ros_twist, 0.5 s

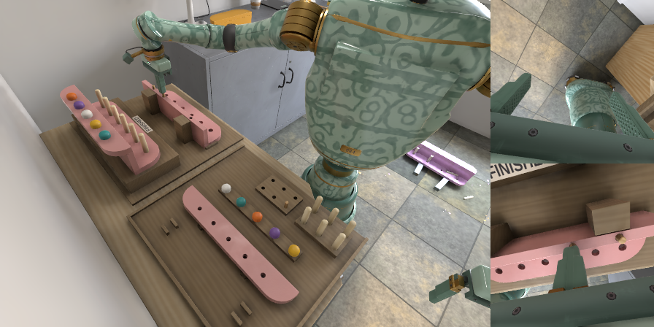R 165 -682 126, 0 0 -100, -36 -93 0, 0. L 498 278 111, 0 0 -100, 0 -100 0, 110. Base. Camera 797 -83 638, -63 -25 -74, -42 91 5

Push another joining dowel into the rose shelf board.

right_twist: {linear: {x: -0.001, y: 0.001, z: -0.031}, angular: {x: 0.00, y: 0.00, z: 0.00}}
right_gripper: {position: 0.000}
left_twist: {linear: {x: 0.000, y: 0.000, z: 0.000}, angular: {x: 0.00, y: 0.00, z: 0.00}}
left_gripper: {position: 0.110}
cmd_vel: {linear: {x: 0.000, y: 0.000}, angular: {z: 0.000}}
